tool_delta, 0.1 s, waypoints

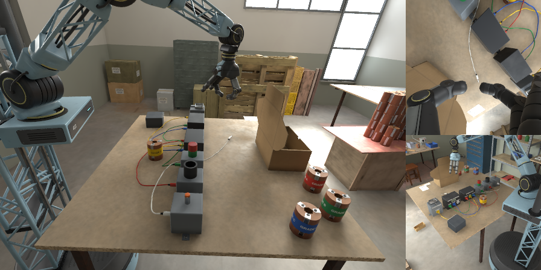R 120 272 932, 0 100 6, -70 -4 72, 24, tips 0 -25 158, 30 125 157, 0 23 160, -30 125 157. Base. Camera 1360, 2 46 89, 100 -4 0

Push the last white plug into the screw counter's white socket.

R435516503502500490501t500500500m500501500r500500500 B500500501
